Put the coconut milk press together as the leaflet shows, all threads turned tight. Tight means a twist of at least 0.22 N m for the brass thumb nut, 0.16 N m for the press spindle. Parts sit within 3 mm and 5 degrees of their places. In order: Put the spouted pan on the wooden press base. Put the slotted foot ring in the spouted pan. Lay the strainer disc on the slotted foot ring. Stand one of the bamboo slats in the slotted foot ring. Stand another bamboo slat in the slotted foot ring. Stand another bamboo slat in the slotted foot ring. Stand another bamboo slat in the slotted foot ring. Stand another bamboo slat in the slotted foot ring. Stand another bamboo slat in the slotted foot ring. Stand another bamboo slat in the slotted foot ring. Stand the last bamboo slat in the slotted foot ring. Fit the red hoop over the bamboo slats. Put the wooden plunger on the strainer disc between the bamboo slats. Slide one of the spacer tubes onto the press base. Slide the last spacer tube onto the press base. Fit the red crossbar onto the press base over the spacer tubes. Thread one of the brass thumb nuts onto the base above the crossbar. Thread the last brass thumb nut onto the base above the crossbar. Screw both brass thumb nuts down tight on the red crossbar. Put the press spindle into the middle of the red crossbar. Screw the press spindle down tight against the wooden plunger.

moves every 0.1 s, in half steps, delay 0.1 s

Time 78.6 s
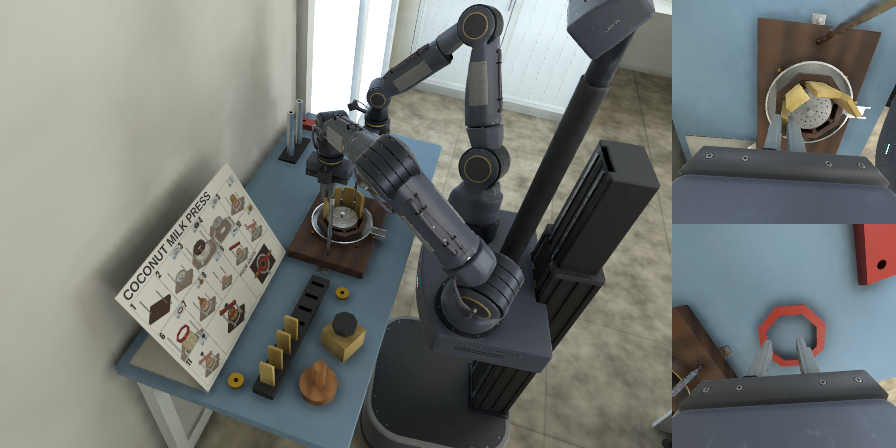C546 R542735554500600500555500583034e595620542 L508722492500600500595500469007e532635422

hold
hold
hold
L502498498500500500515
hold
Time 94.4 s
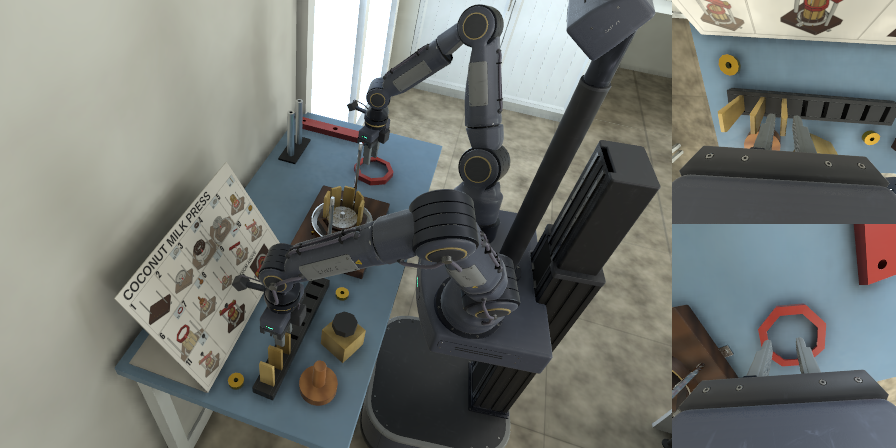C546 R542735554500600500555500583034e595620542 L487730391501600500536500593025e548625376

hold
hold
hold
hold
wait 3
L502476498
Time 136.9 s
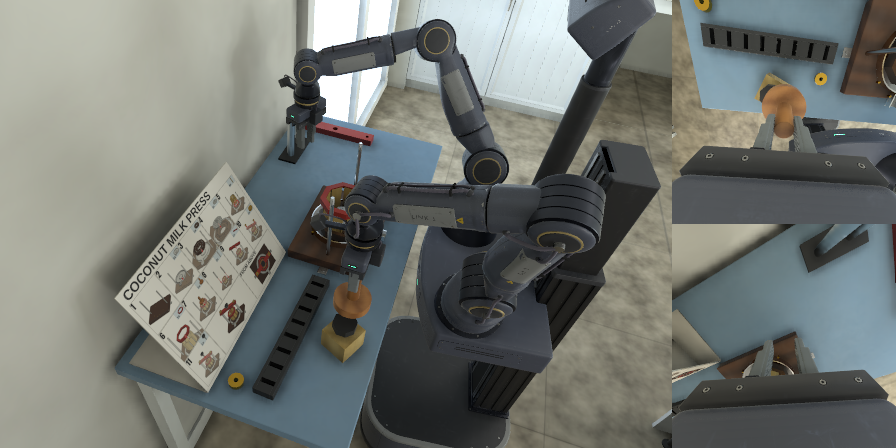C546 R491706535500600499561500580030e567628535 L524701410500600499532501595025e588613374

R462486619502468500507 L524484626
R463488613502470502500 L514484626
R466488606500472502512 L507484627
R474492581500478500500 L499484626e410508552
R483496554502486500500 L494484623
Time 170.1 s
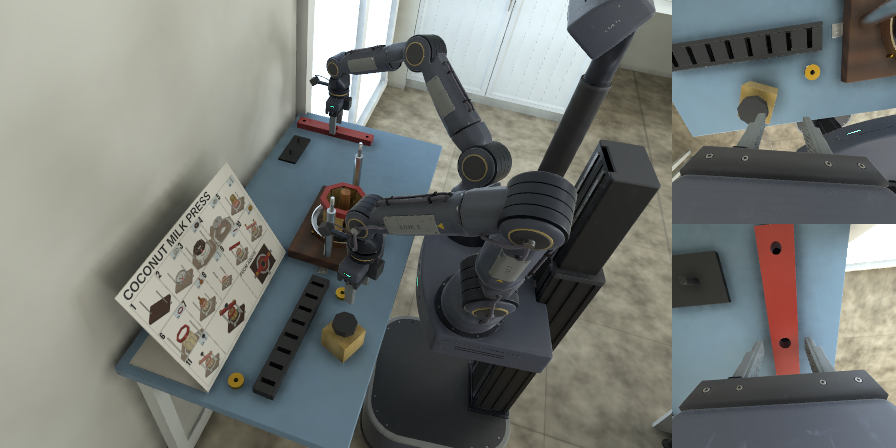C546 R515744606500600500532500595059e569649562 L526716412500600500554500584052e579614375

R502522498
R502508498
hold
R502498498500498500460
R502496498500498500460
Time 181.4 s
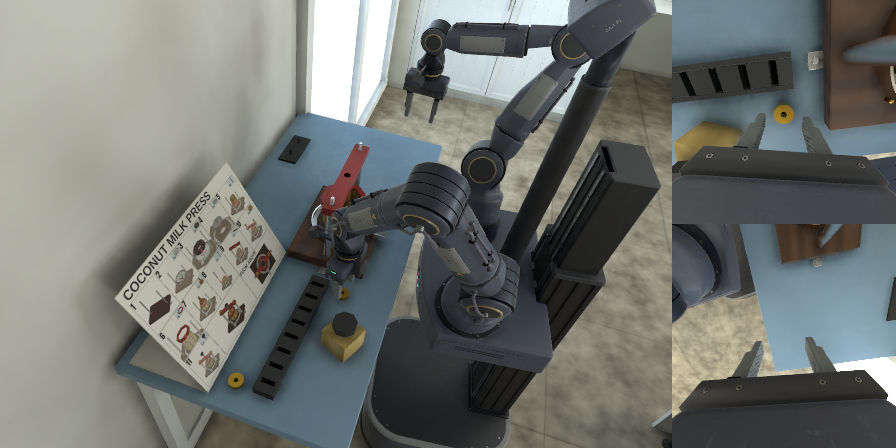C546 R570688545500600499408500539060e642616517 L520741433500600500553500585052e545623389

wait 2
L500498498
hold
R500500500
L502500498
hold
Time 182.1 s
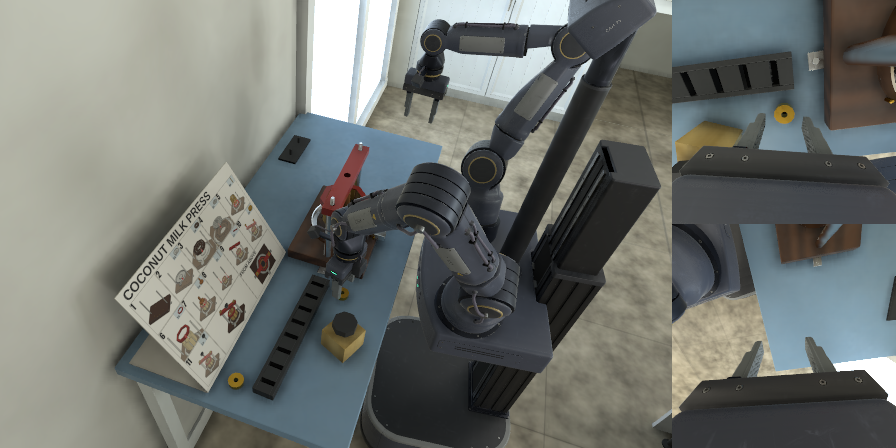C546 R570689545500600500408500539060e642616517 L520741433500600500553500585052e545623388

R502498498
hold
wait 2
L500514500
L500530500
L502534500
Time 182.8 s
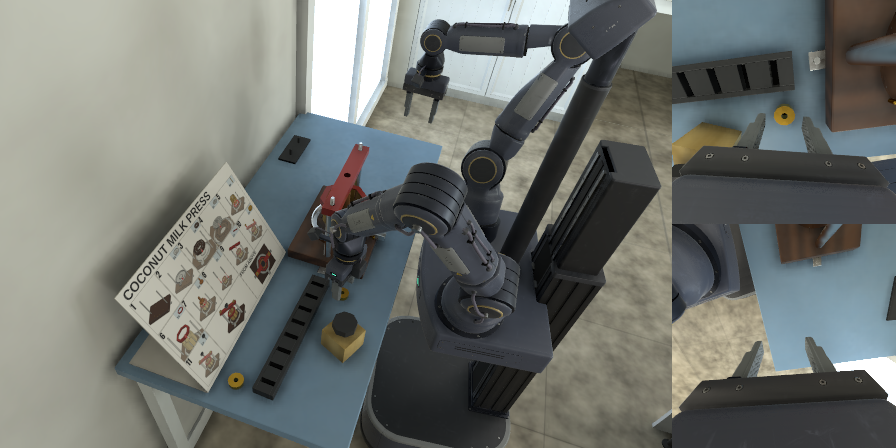C546 R570688545500600500408500539060e642616517 L520743433500600500553500585052e544623389

L502530500
L502518500
hold
hold
L500498498500500500460
L500498498500500500460
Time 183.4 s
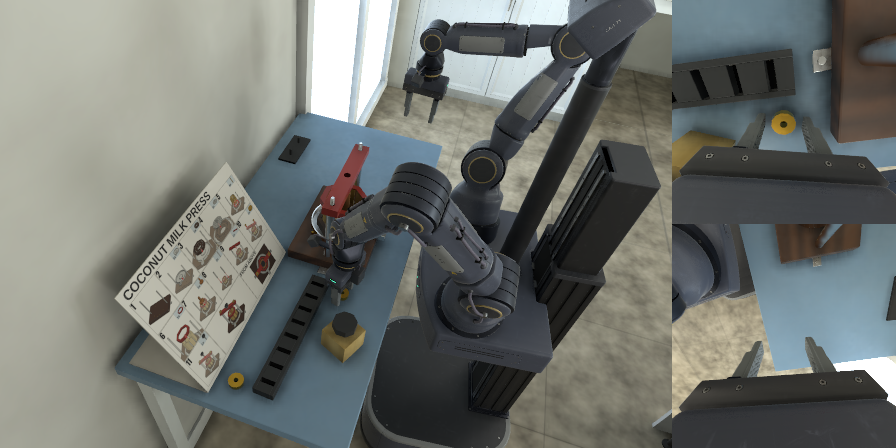C546 R570689545500600500408500539060e642616517 L520748433500600500553500584052e540626392

L500498498500500500460
hold
hold
L502500500500500500460
hold
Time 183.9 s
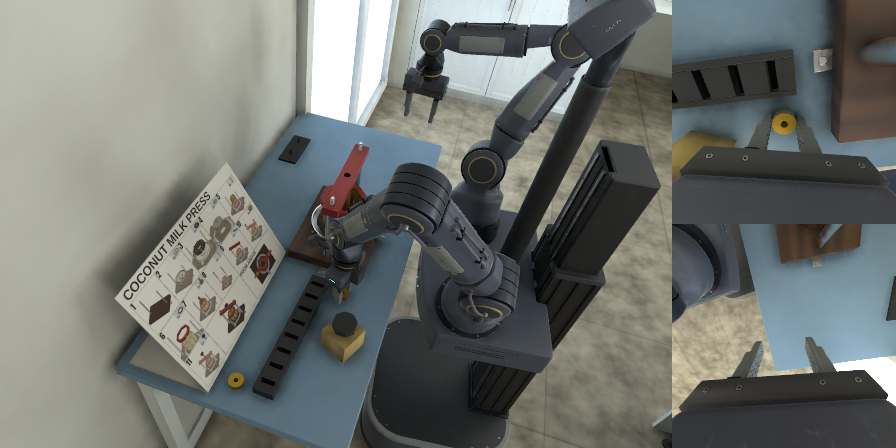C546 R570689545500600500408500539060e642616517 L520748433500600500554500584032e540626392

hold
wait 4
L504476501
L507452505
L515432521
L524420536
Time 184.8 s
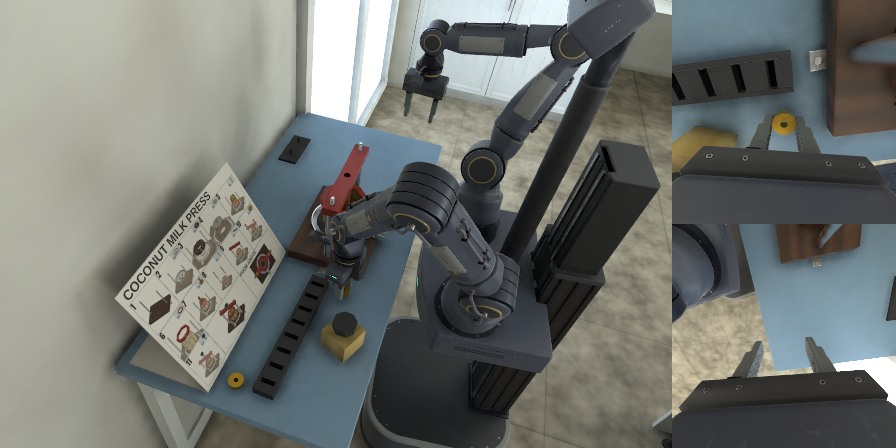C546 R570689545500600500408500539060e642616517 L521743434500600500554500584032e543624390

L528406549
L531398558500502500500
L529398568
L526404577
L518412584500500500500
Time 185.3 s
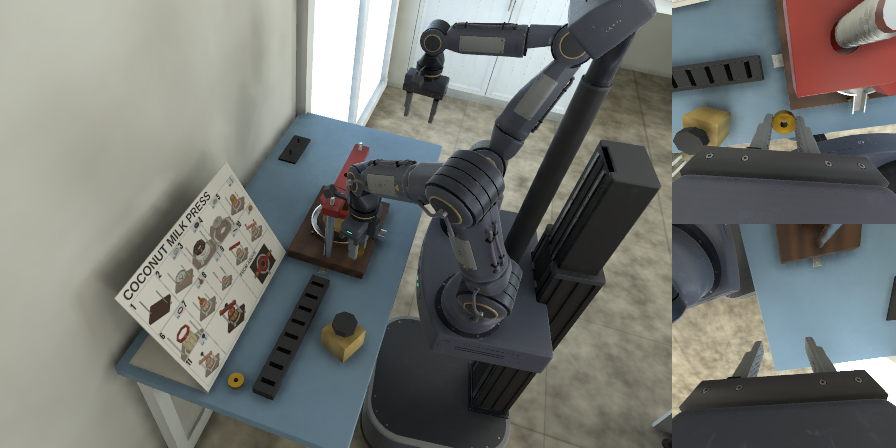C546 R570689545500600500408500539060e642616517 L528718448500600500554500584031e557616389

L511414591
L504416596
L498420597
L491436602500502500500e464516571
L486454607e460524585
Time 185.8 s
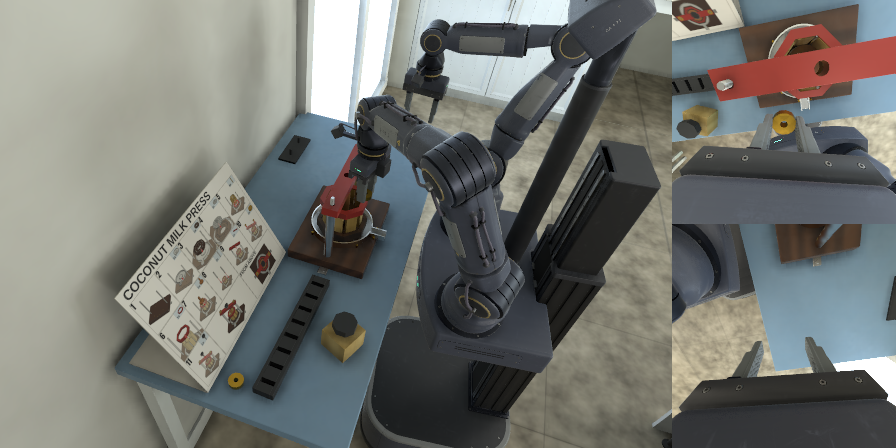C546 R570689545500600500408500539060e642616517 L530695473500600500554500584031e554616401

L481470612e464532597
L481476616
L485478615
L488478608
L494484586
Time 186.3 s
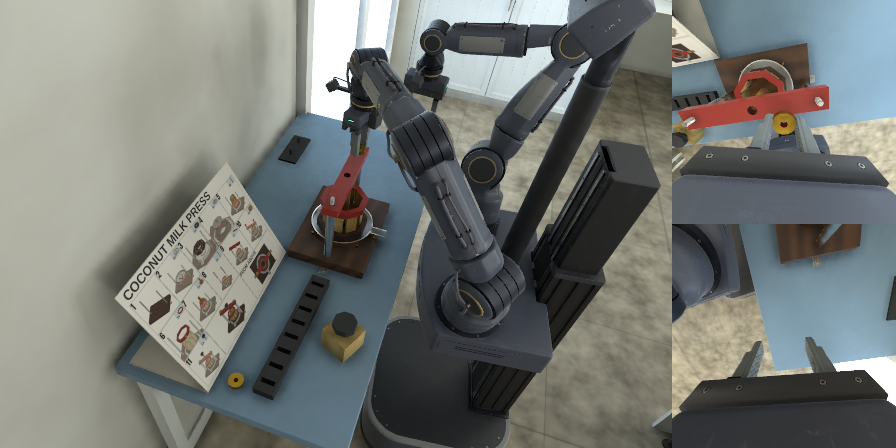C546 R570689545500600500408500539060e642616517 L526686504501600499555501584031e546626429

L496492558
L499506530
L500518510
L500516500
hold
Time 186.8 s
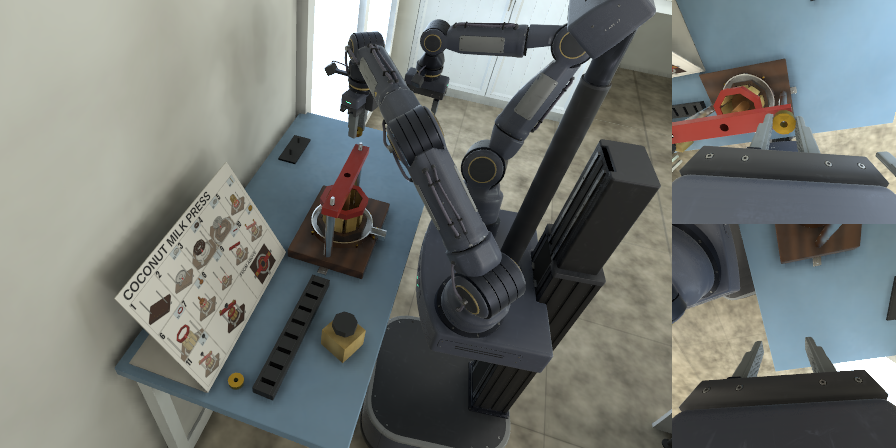C546 R570689545500600500408500539060e642616517 L525687519500600499555501583031e546633443

hold
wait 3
L503496496
hold
L503498496
hold
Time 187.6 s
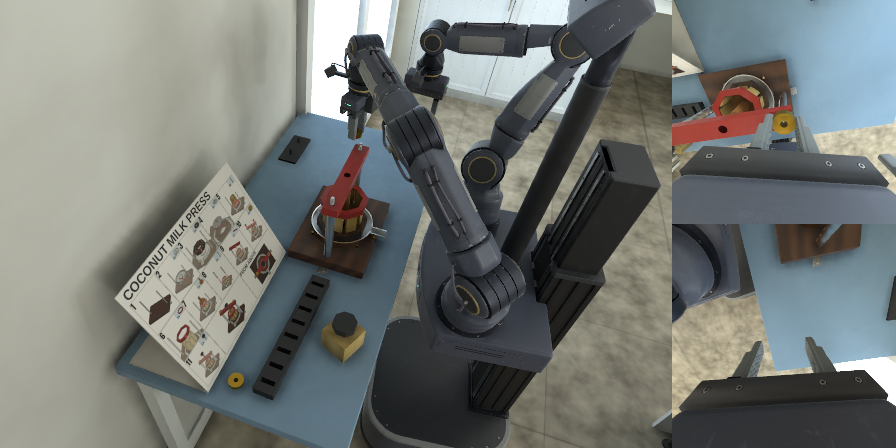C546 R570689545500600500408500539060e642616517 L525687518500600499555500584031e546633443

hold
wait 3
L512504490500504502500
L521510481500508502500
L519512483500506500500
L512514488
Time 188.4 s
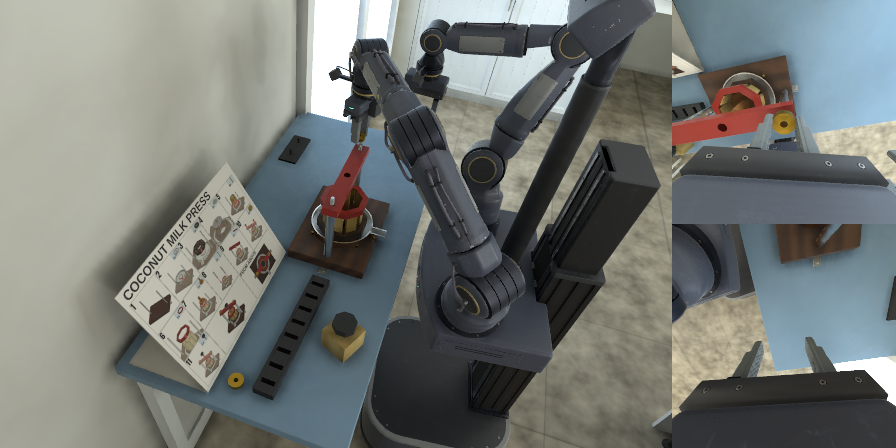C546 R570689545500600500408500539060e642616517 L528689516499600499558501582031e547631441

L507516495
L503514496
L500510498
hold
hold
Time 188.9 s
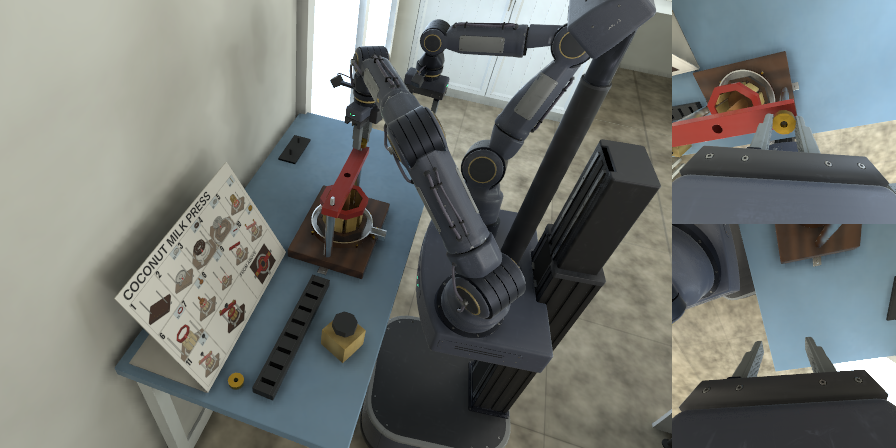C546 R570689545500600500408500539060e642616517 L529692515500600499558501581031e546631439

L500502498
L500508498
L500510498
L500508498
L500506498
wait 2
L500498498
hold
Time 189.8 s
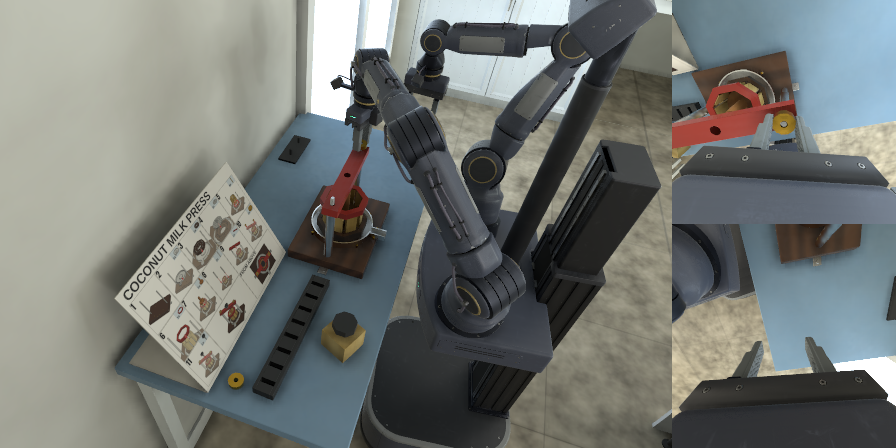C546 R570689545500600500408500539060e642616517 L529694515500600499558501581031e546631440

hold
hold
hold
hold
hold
hold
L500498498500500500515
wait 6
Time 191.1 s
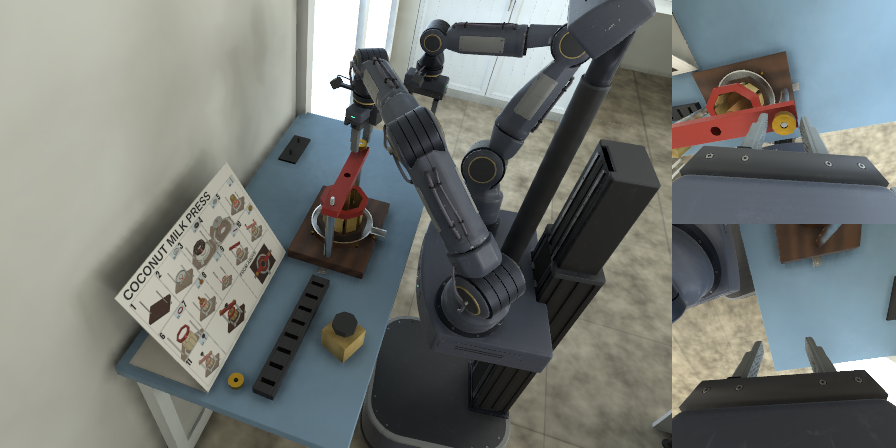C546 R570689545500600500408500539060e642616517 L529694516500600499558501581046e546631440

hold
L503482496502500500500
L501466494
L492466485502498500500
R499498496502498502500 L478476472
R483496483502488500500 L458488448500494500500
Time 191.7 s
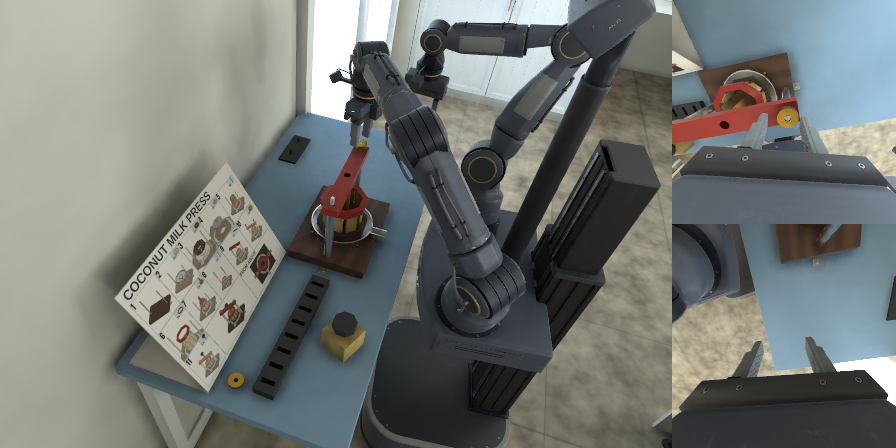C546 R570689545499600500408499539060e642616517 L526688513500600500557500582046e546629436

R463494467500474500500 L441498429500490500500
R435492451500458500500 L433510412500490498500
R415492435500446500497 L431518401500488500500
R405494427500438500500 L434522396500488500500
R403494425500436500500 L440526395500490500500
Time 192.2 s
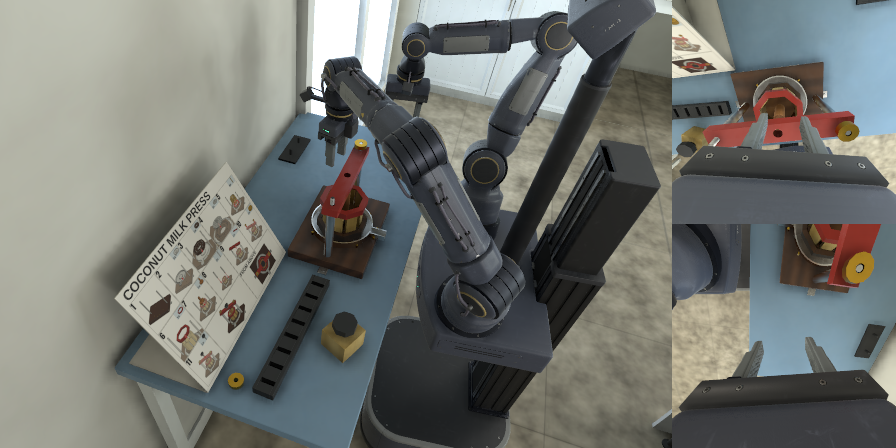C546 R551687532500600500400500499060e628614526 L509691490500600500549500587046e542625419

R403496425500436500500 L445534392500488500500
R412500431500442502488 L451540395500488500500e493498432
R432502446500454502500 L455544393500490500500e495500434
R454500462500468502500 L457546392500490500500e498502439
R479500482500484502500 L461546392500490500500
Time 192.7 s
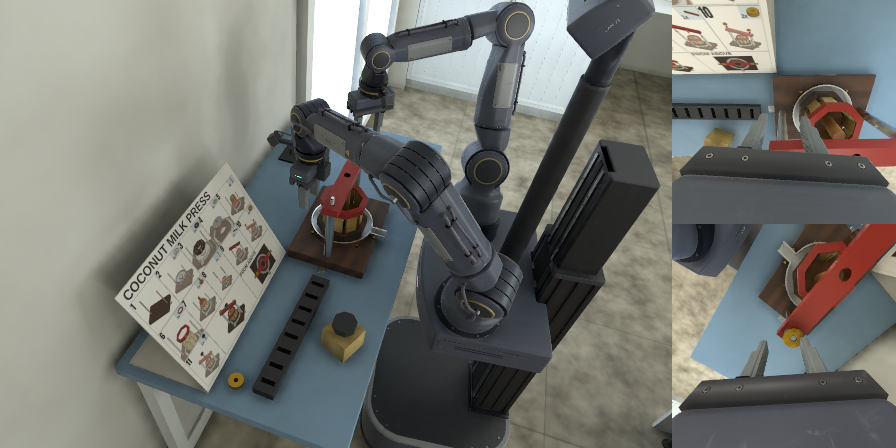C546 R531687517501600500411501455046e607613531 L495701464500600501541499591046e541624404

R495500493 L461548390500488502500
R502498498 L465546391500488502500
R502498500500500500500 L467546391498490500500
L465548391498490500500
L467548391500490500500
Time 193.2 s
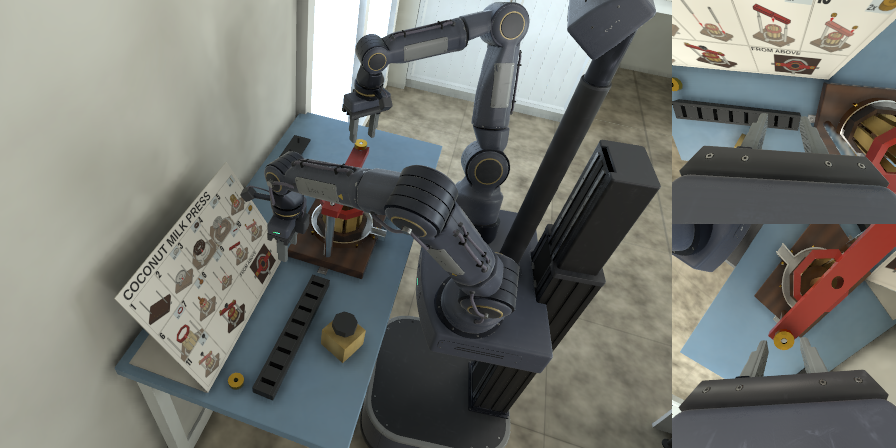C546 R529687515500600500413500450046e604614532 L485714434500600500531500595046e541625390

L468548389500488500500
L467546391500488500500
L466548389500488502500
L467548391500490502500
L465548391500490500500e478536460
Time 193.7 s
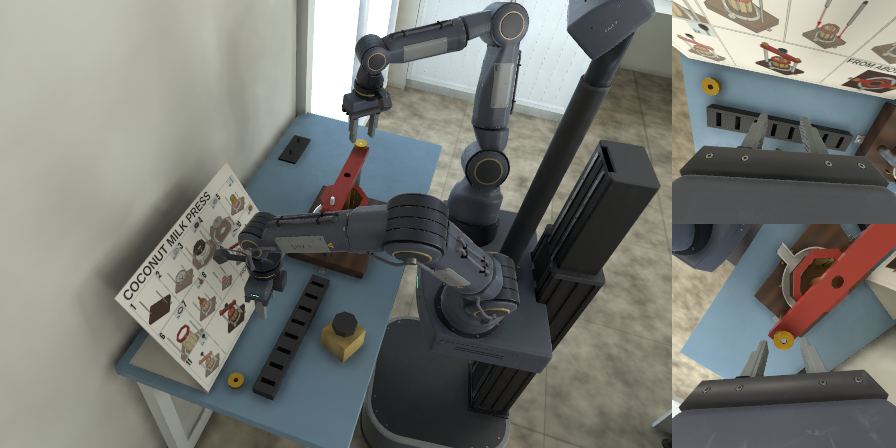C546 R529687515500600500413500451046e604614532 L475728405500600501521499598046e539630380

L463546393500490500504e474542461
L464544401498490500500e475542467
L467542407498490502506
L473532429500492502500
L482520450500494500500
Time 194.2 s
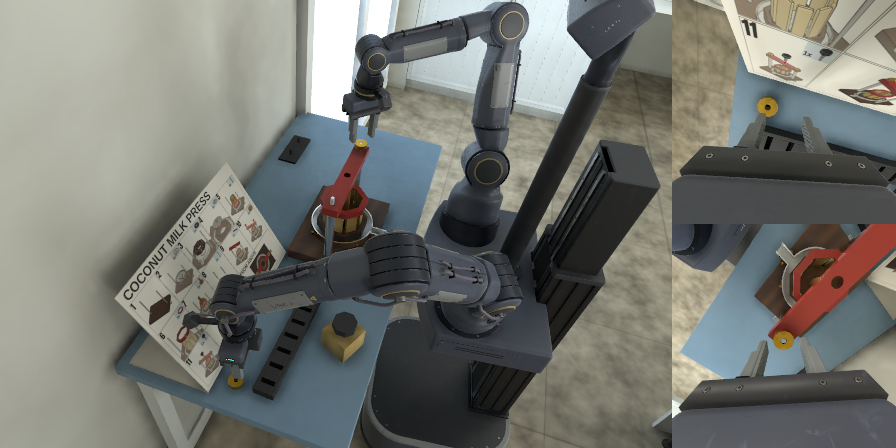C546 R529687515500600500413500451046e604613532 L465740377500600501512499599052e533640370

L492508476
hold
hold
L502498502
hold
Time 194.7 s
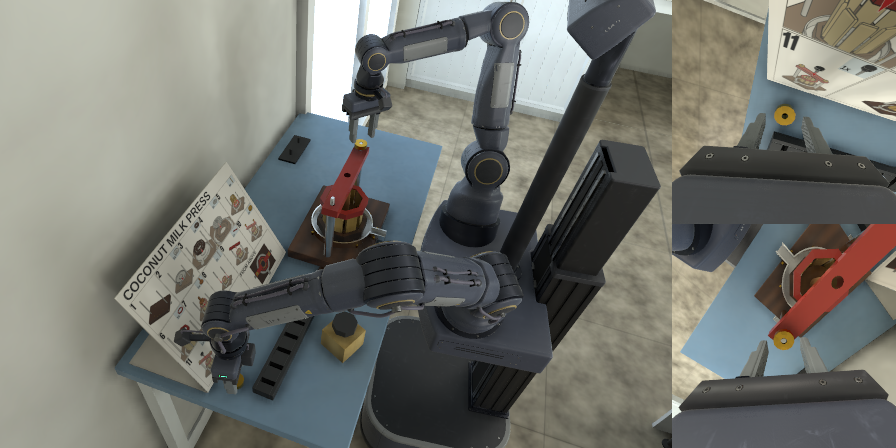C546 R529687515500600500413500451046e604613532 L463742373500600501510499600052e531644368

hold
L502498502
R504498503 L501498504
hold
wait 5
R502510500500506500500 L502510500500500502500
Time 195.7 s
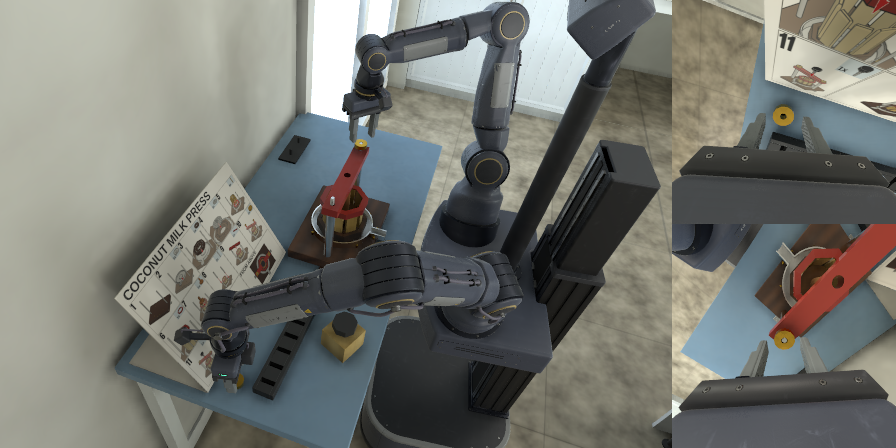C546 R529687515500600500413500451046e604613532 L463742373500600501510499600052e531644368

R502520500500510500500 L502524500
R502530502500510500500 L502528500
R500532502 L502524500
R502520500 L502512500
R502506500
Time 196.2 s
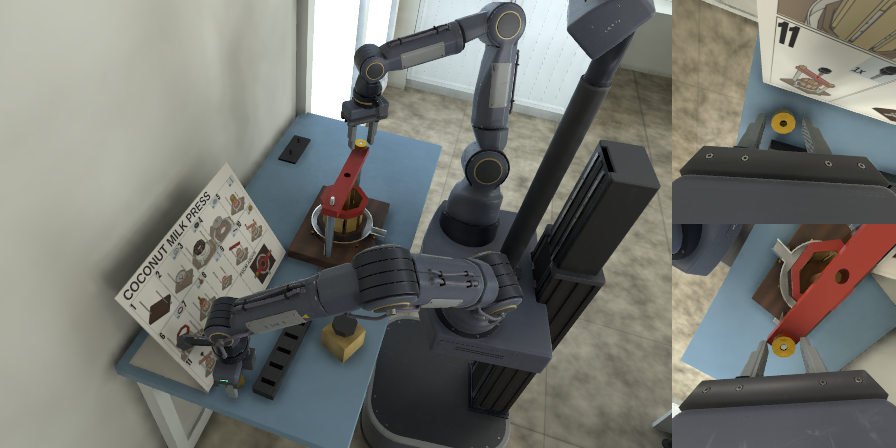C546 R529694515500600500410500456046e603614532 L463748373500600500510500600052e529646368

hold
R502500502500500500460 L502498500498500500460
R502500500500500500460 L500498500498500500460
R502498500500500502460 L500498500500500500460
R502498500500500502461
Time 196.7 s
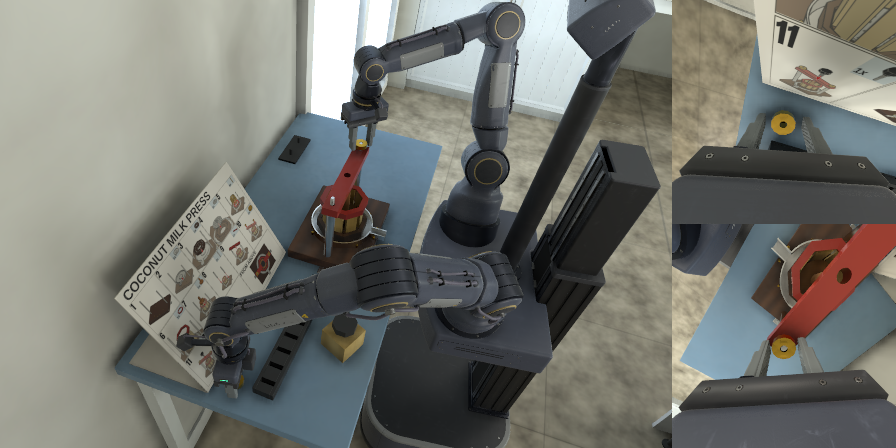C546 R529694515500600500410500456034e602614532 L463748373500600500510500600049e529647368

L504498501500500500460
L502498500500500500490
L502498500500500500490
L502498500500500500490
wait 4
L504478503
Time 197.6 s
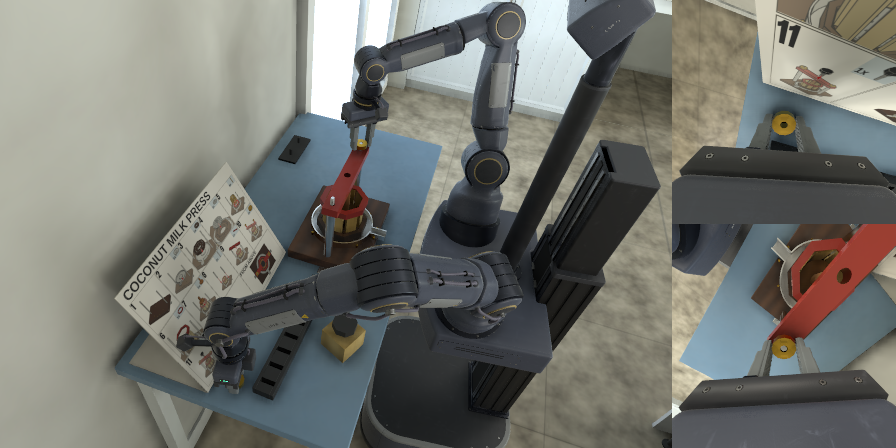C546 R529694515500600500410500456033e603614532 L463748373500600500510500600032e529647368

R502498500 L507460509
L515452529
L524450553500498502500
L536442577
L545432593
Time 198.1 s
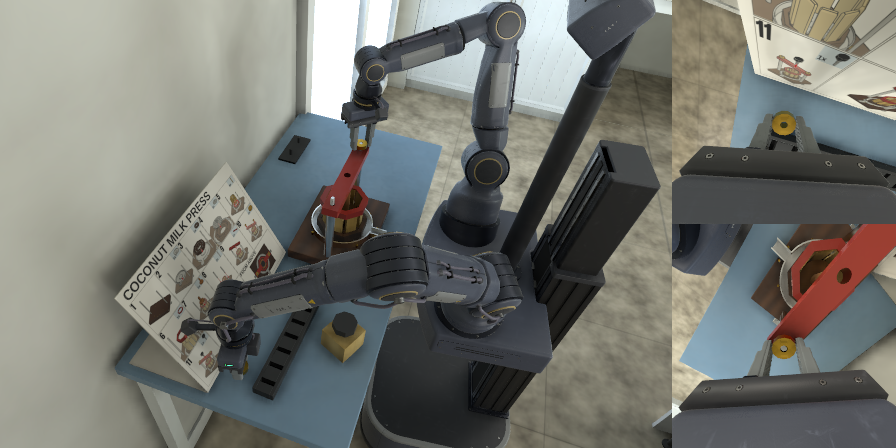C546 R529694515500600500410500456033e603614532 L467738381499600500509500600032e535637373

L548428599
L550428602500498498500
L552428604
L550430602e533470524
L548428601
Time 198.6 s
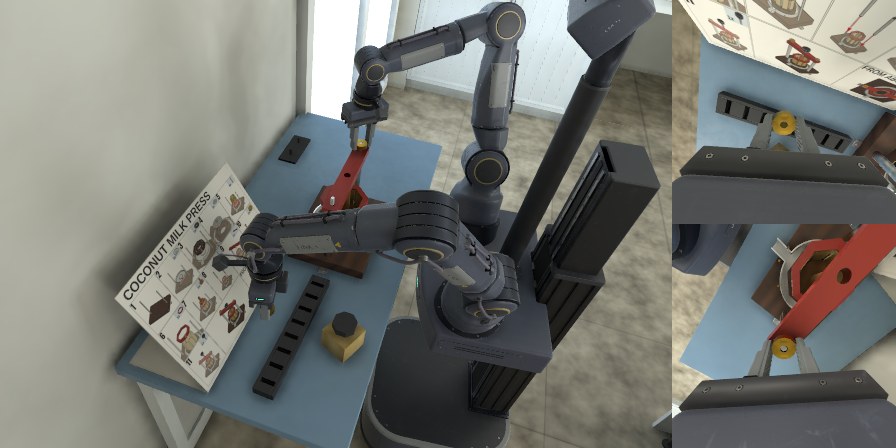C546 R529694515500600500410500456033e602614532 L478721405500600499508501600031e543626380

L546430599502498500500
L550428604
L550428602
L548430599
L547432597
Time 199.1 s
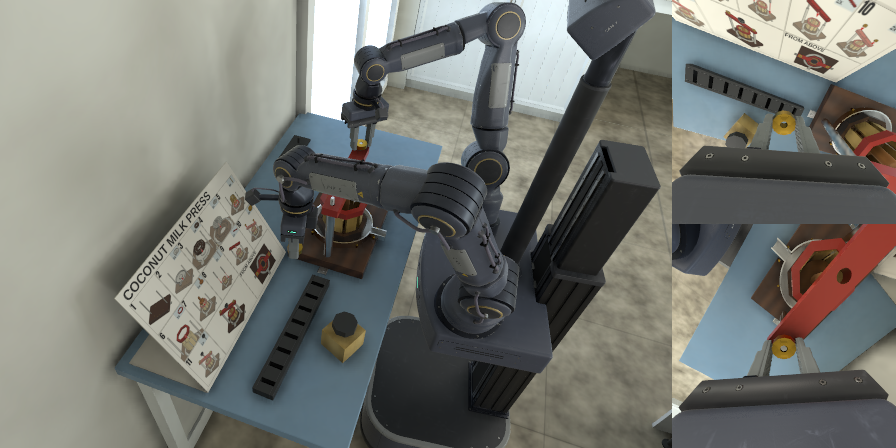C546 R529694515500600500410500456033e603614532 L492702433499600500507500600031e551620387

L547432597500498500500
L545436593
L539454573
L528472553
R502498500500500500500 L515498529
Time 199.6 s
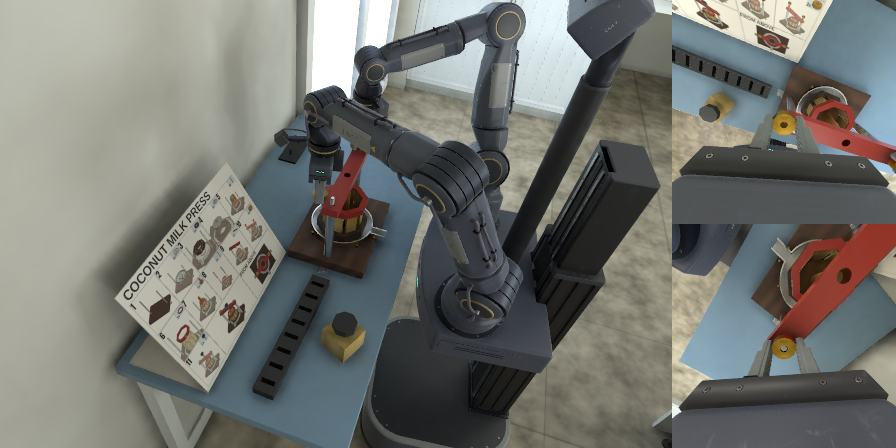C546 R529694515500600500410500456033e602614532 L504685458499600500506500600031e552618396

L506518511
L502518502
hold
L502498498
hold
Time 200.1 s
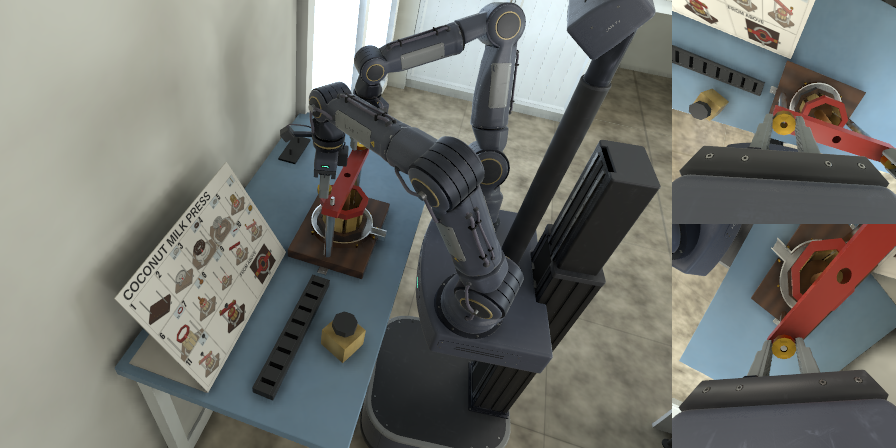C546 R529694515500600500410500456033e602614532 L505687462499600500506500600031e551618399

hold
hold
L502498498
L503498496
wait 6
L516504499500498498500
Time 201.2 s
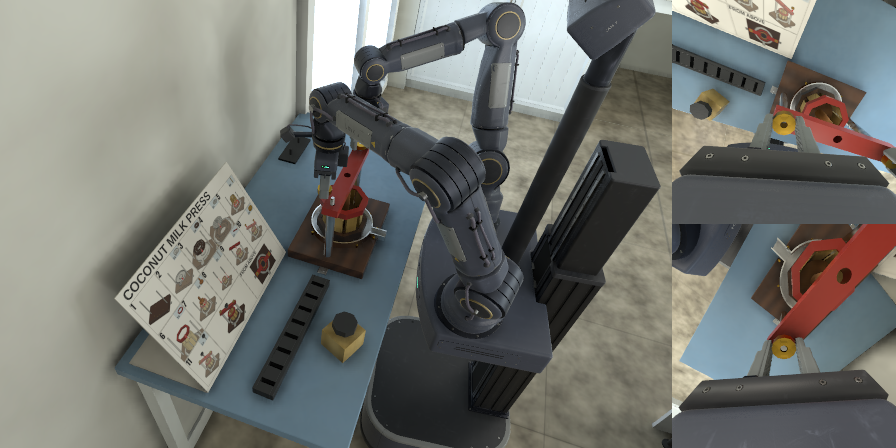C546 R529694515500600500410500456033e602614532 L505687461499600500506500600031e551618398

L529510499500496498500
L526514500500496500500
L516516499
L509514497500498500500
L504512499
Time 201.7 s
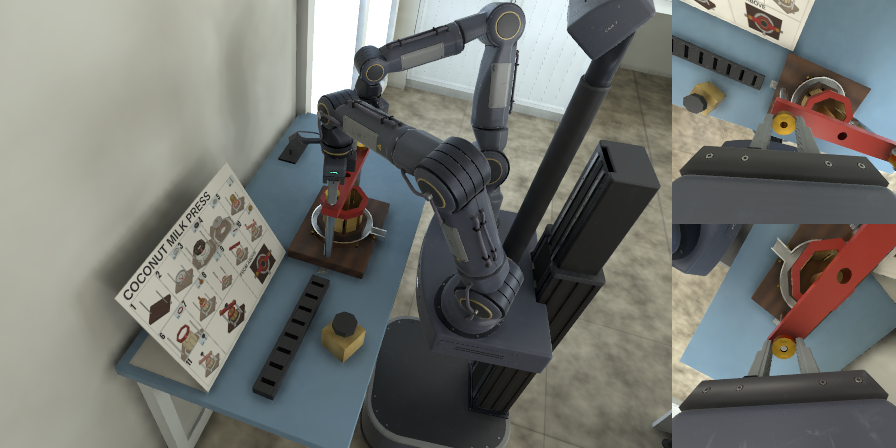C546 R529694515500600500410500456033e602614532 L510691461500600500503500600031e553617397

L502508500
hold
hold
hold
L502502498
L502508498
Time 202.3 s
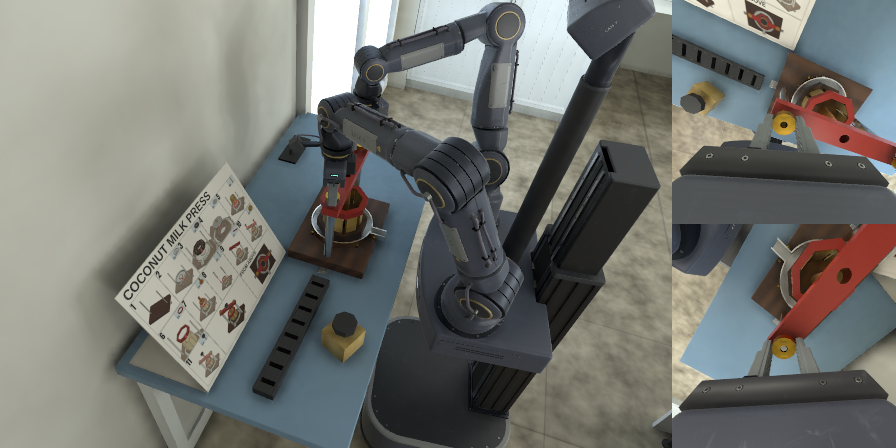C546 R529694515500600500410500456033e602614532 L510693461500600500503500600031e553617397

L502510498
L502508500
hold
hold
R502498500500546500500 L502502498500534500500
R502498500500592500500 L504500499500566502500
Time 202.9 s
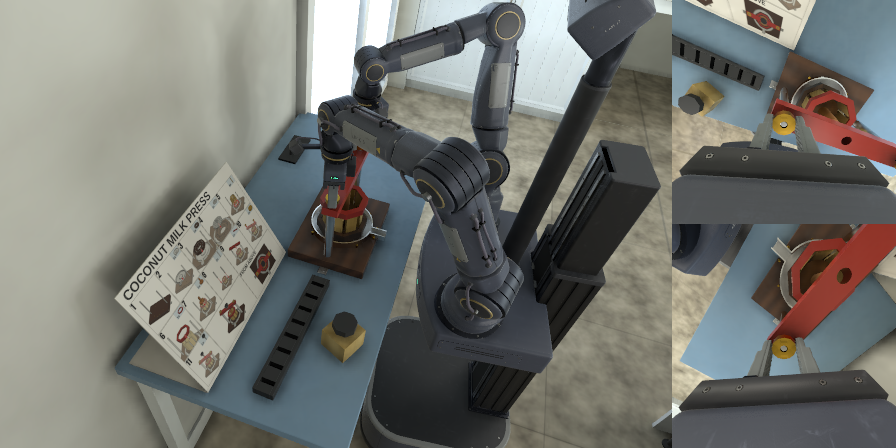C546 R529694515500600500410500456033e602614532 L510694461500600500503500600031e553617397

R502498500500612500500 L504500499500578500500e484508487
R502500500500614500500 L504500501500580500500
R502500500500614500500 L504500501500582500500
R502498500500612500500 L504500501500580500500
R502498500500610500500 L504500501500578500500
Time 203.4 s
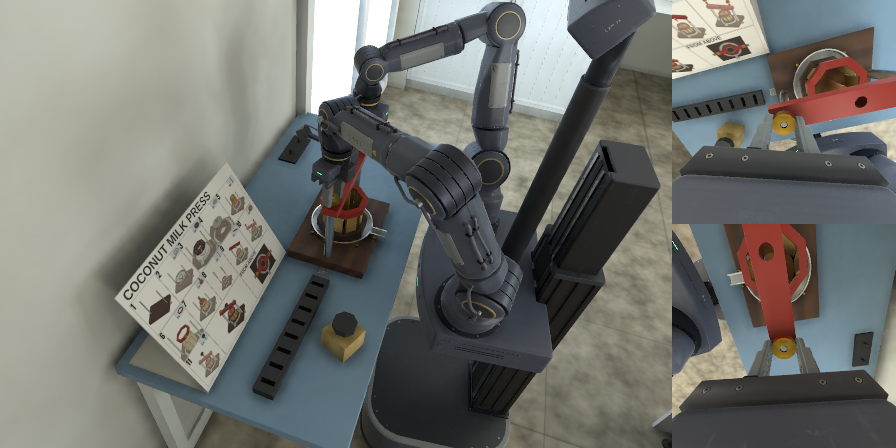C546 R529694515500600500413500549033e602613531 L510694461500600500566500575031e549619395

R502498500502614500500 L506500501500580500500
R502498500502614500500 L506500501500578500500
R502498500500614500500 L506500501500580500500
R502498500500610500500 L506500501500578500500
R502498500502610500500 L506500501500578500500e481514491
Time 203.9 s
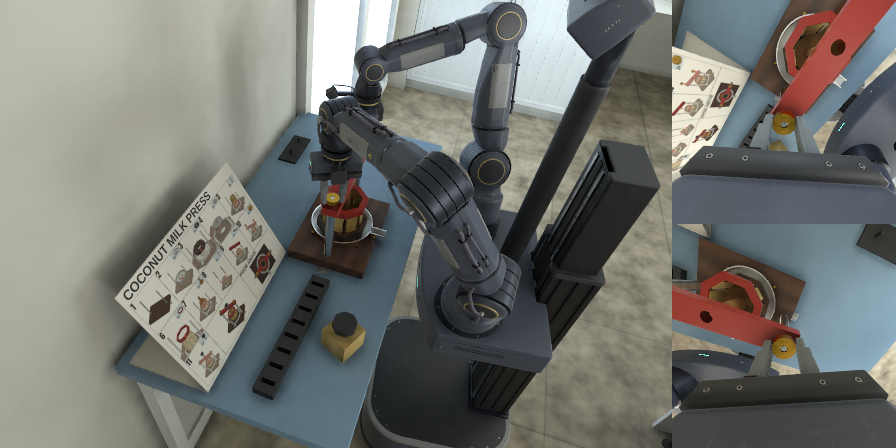C546 R529694515500600499499501600033e603613530 L510694461500600500599500511031e546621393

R502498500500610500500 L506500501500578500500
R502498500500610498500 L506500501500580500500
R502498500500610498500 L506500501500580500500
R502498500502612500500 L506500499500580500500
R502498500502610500500 L506500499500578500500
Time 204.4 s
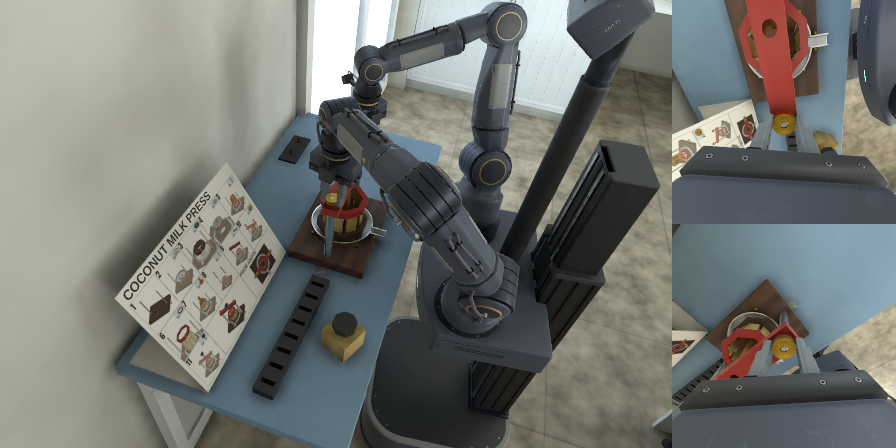C546 R529694515500600499585500552033e603613529 L511694461500600500580500440031e542624390

R502498500502610498500 L506500499500578500500
R502498500500612498500 L506500499500580500500
R502498500500612500500 L506500499500580500500e479520490
R502498500502612500500 L506500499500580500500
R502498500502604498500 L506500499500574500500
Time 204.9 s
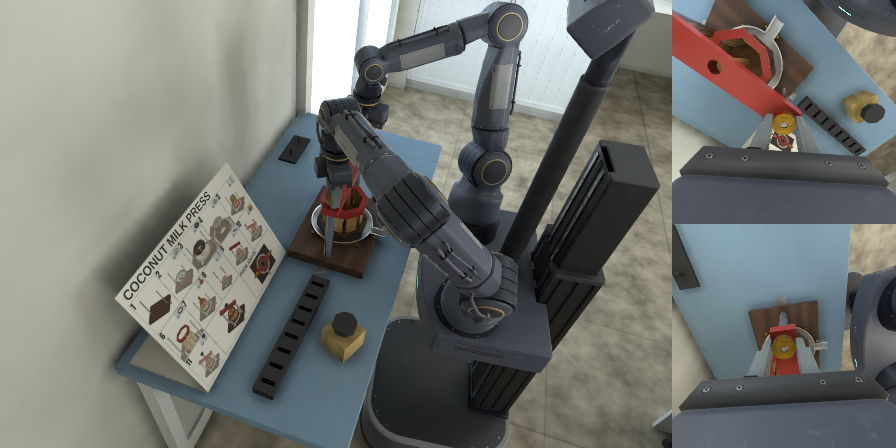C546 R529694515500600499588500453033e603613528 L511694461500600500519500402031e538628388

R502498500500570500500 L506500499500550500500
R502498500500536500500 L506500499500526500500
R502498500500520500500 L506500499500514500500
R502498500500516500500 L506500499500512500500
R502498500500516500500 L506500499500512500500
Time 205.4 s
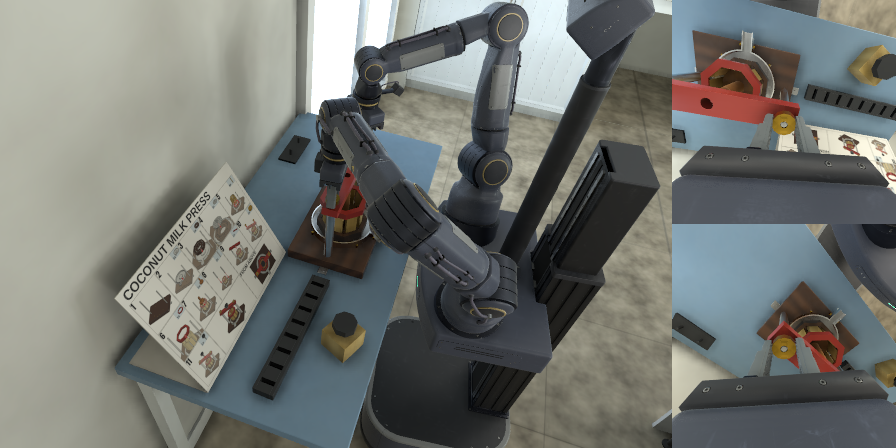C546 R529694515500600500548500412033e603612528 L511694461500600500478500403031e535631387

R502498500500516500500 L506500499500512500500
R502498500500516500500 L506500499500510500500
R502498500500516500500 L506500499500510500500
R502500500500516500500 L506500499500512500500
R502500500500516500500e495494479 L506500499500512500500
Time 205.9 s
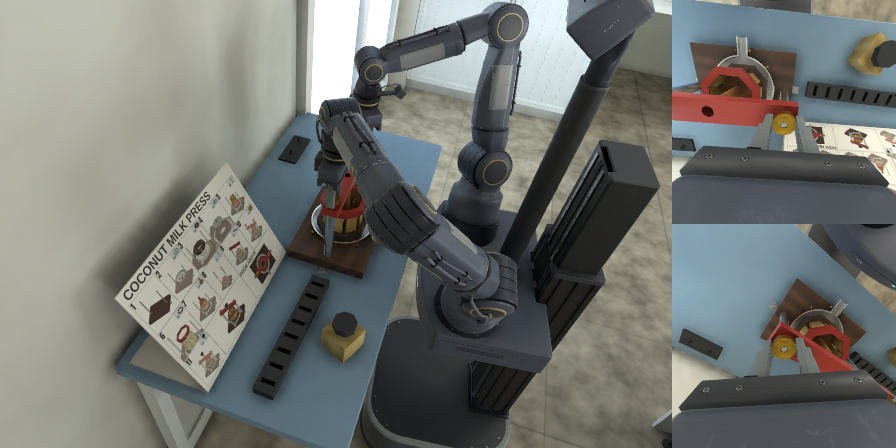C546 R529694515500600500532500405033e603612528 L511694461500600500466500406031e535632386

R502500500500516500500e496488463 L506500499500512500500
R502500500500516498500e495488455 L506500499500512500500
R502500500500516500510e496490453 L506502499500510500510
R502498500502510500508 L506502499500506500500
hold
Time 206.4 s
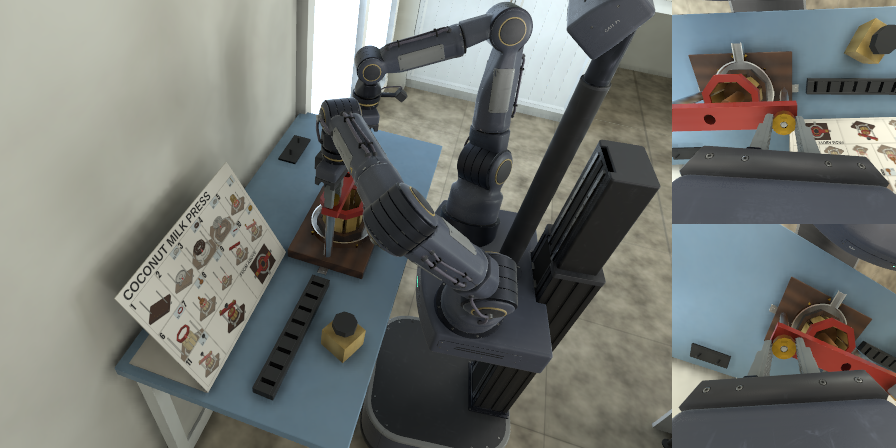C546 R529694515500600499518499402033e603610519 L511694461500600500456500410031e534632386

R502498500500500500500
hold
hold
R502498498500496500500 L502498498500494500500
R502498498500460500500 L502498500500458500500
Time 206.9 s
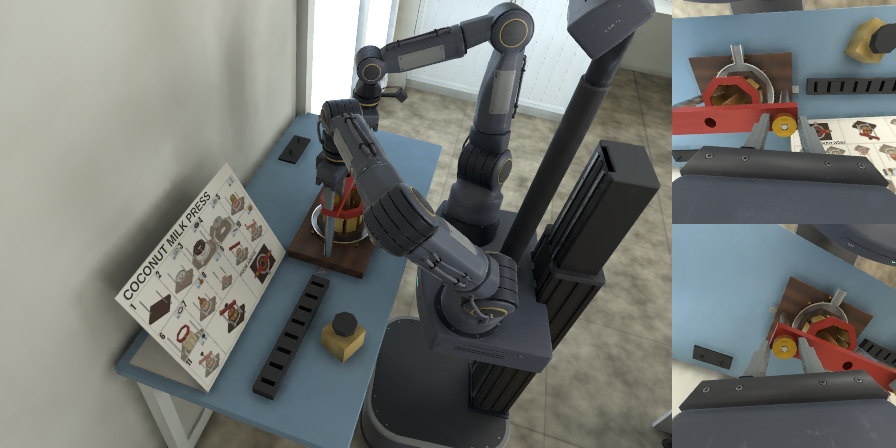C546 R529694516500600500517499401041e603610518 L511695461500600500456500410041e534632386

R502500500500418502500 L502498500500414500500
R502500500500396502500 L502498500500390500500e521480510
R502498498500394500500 L502498498500388500500
R502498498500390500500 L500498498500386500500
R502498498500392500500 L500498498500388500500
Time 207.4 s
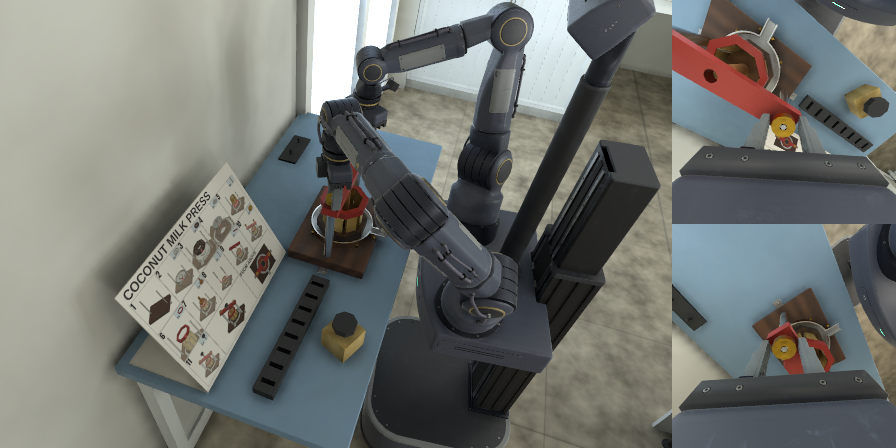C546 R529694516500600500577500436041e603610520 L511694461500600500528500404041e539628388

R502500500500392500500 L502498500500388502500
R502500500500392500500 L502500500500386500500
R502498498500394500500 L502500500500388500500
R502498498500394500500 L502498498500388500500e514488511
R502498500498392500500 L502498498500388502500
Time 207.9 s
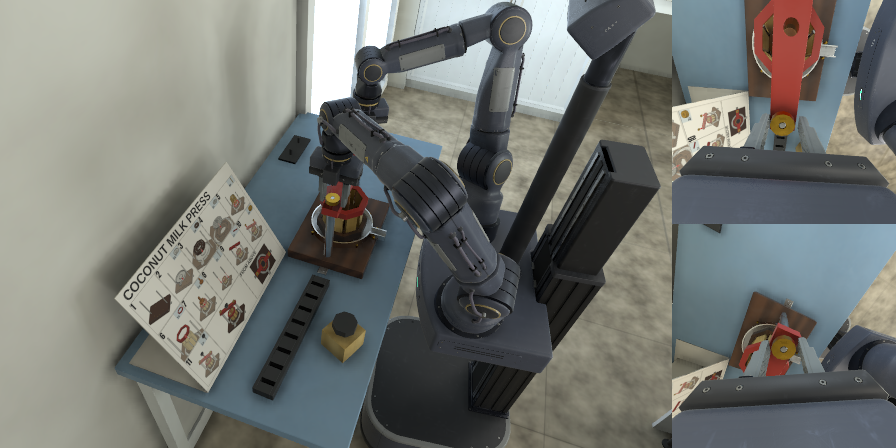C546 R529694516500600500595500530041e603611522 L511695461500600500597500477041e545622392

R502500498498394500500 L502498498500388500500
R502500498500392500500 L502498500502386500500
R502498498500392502500 L500498500502388500500
R502498498500394500500 L500500498500390500500
R502500500500392500500 L502500498500386500500
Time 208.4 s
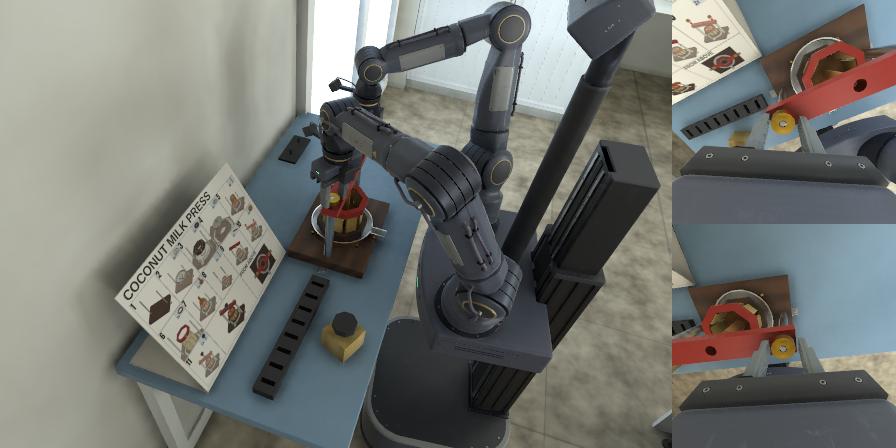C546 R529694516500600500526500597041e603611524 L511694461500600500568500573041e550619395

R500500500500392500500e498500498 L502498500500386500500
R502498498500392500500 L502498500500388500500
R502498498500392500500 L502498498500388500500
R502498500500392502500 L502498498500388502500e511494508
R502498498500394502500 L502498500500390502500
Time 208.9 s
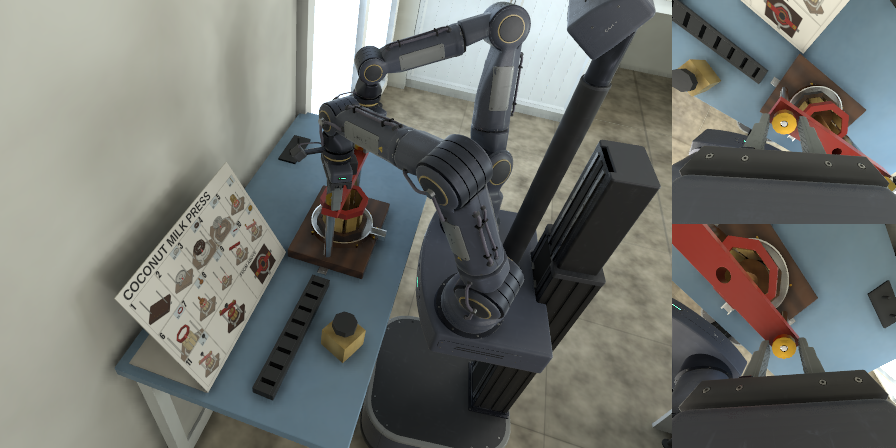C546 R529694516501600500431500572041e603612525 L511694461500600500469500595041e554616399

R502498498500394500500 L500500498500388500500
R502500500500394500500 L500500498502386500500
R500500500500394500500 L502498498502388500500
R502498498500390500500 L504498501500386500500
R502498498500398500460 L502500500500394500460
